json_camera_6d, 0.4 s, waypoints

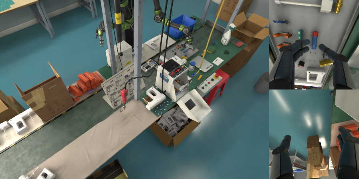R -388 -522 1925, -26 69 68, 53 68 -50, 126, tips 0 -75 146, 12 74 147, -12 74 147. L 621 -493 2141, -2 56 82, 64 64 -42, 25, tips 0 22 146, 12 -20 146, -12 -20 147. Base. Camera 2251, 0 -58 -81
{"right": {"position": [-0.388, -0.522, 1.925], "rotation": [0.807, -0.232, 0.544, 0.532, 0.685, -0.498], "gripper": 0.126, "thumb": [0.000, -0.075, 0.146], "index": [0.012, 0.074, 0.147], "middle": [-0.012, 0.074, 0.147]}, "left": {"position": [0.621, -0.493, 2.141], "rotation": [0.765, -0.523, 0.376, 0.644, 0.638, -0.422], "gripper": 0.025, "thumb": [0.000, 0.022, 0.146], "index": [0.012, -0.020, 0.146], "middle": [-0.012, -0.020, 0.147]}, "base": [0.000, 0.000, 0.000]}

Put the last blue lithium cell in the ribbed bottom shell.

{"right": {"position": [-0.387, -0.522, 1.925], "rotation": [0.806, -0.231, 0.544, 0.532, 0.685, -0.498], "gripper": 0.126, "thumb": [0.000, -0.075, 0.146], "index": [0.012, 0.074, 0.147], "middle": [-0.012, 0.074, 0.147]}, "left": {"position": [0.622, -0.473, 2.169], "rotation": [0.764, -0.524, 0.377, 0.645, 0.637, -0.422], "gripper": 0.025, "thumb": [0.000, 0.022, 0.146], "index": [0.012, -0.019, 0.146], "middle": [-0.012, -0.021, 0.147]}, "base": [0.000, 0.000, 0.000]}
